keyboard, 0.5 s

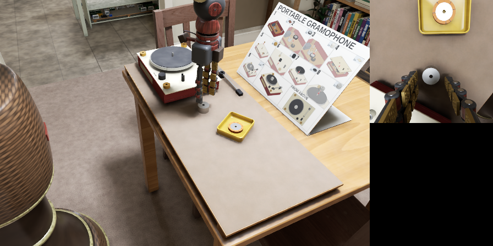R 62 555 795, 0 100 0, -53 0 -85, 49. Base. Camera 658, 0 65 76, 100 0 0

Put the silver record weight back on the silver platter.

> f18
